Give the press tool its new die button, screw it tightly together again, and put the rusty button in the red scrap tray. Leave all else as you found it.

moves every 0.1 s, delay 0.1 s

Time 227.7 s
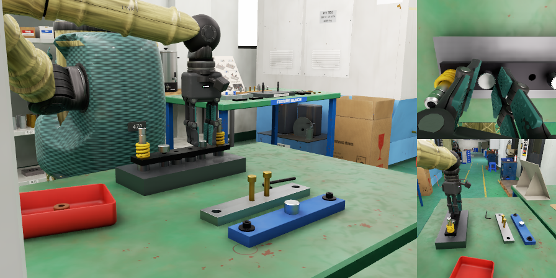C511 R493549490500600500412500452028e383472446

R500500500500448500500e501519492
R500501501500448500500
R500501501500449500500e502517494
R500500500500464500500
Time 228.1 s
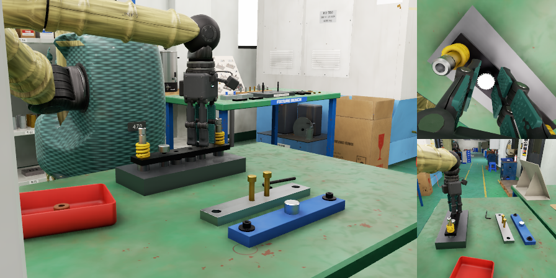C511 R493550490500600500471500404028e383480442

R500500500500485500471
R500500500500512500500e501496502
R501500501500536500500e501490504
R501500500500550500500
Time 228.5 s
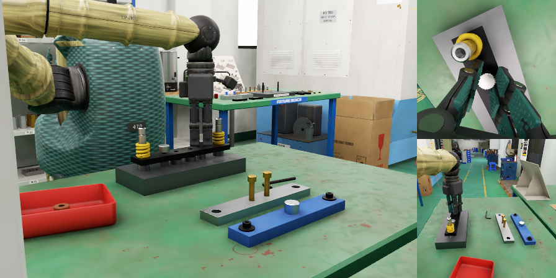C511 R493550490500600500495500400022e383482441

R501500500500553500500e500483507
R501500500500553500500
R501500500500553500500e500482508
R501500500500553500500e500483508
